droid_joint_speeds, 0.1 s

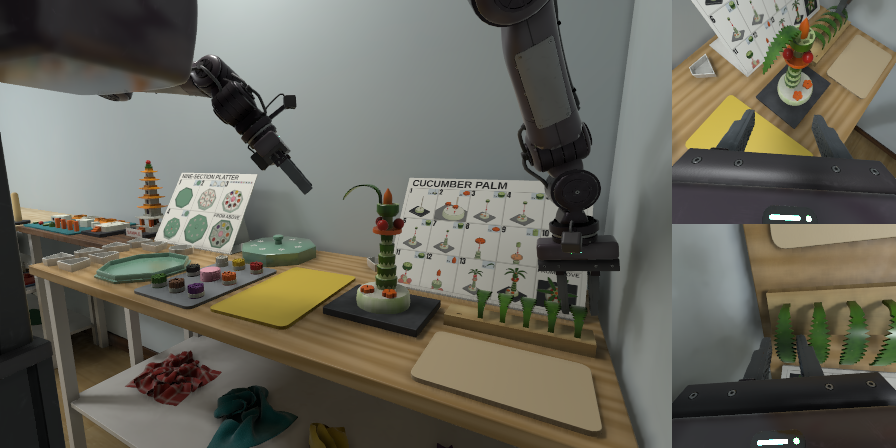R joints 70 59 -122 47 -39 12 99, 453 -631 844, 9 -17 -98, 13 98 -16, 30. L joints 72 24 -95 113 -42 -32 -84, 404 -127 1044, 30 -57 -76, -89 -46 0, 70. Torso joints 871. Base. Camera -249 -471 1095, 91 38 -18, 39 -92 0

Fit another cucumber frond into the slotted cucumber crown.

[0.00, 0.00, 0.00, 0.00, 0.00, 0.00, 0.00, 0.79, 0.00, 0.00, 0.00, 0.00, 0.00, 0.00, 0.00, 0.36, 0.000, 0.000, 0.000, 0.00]
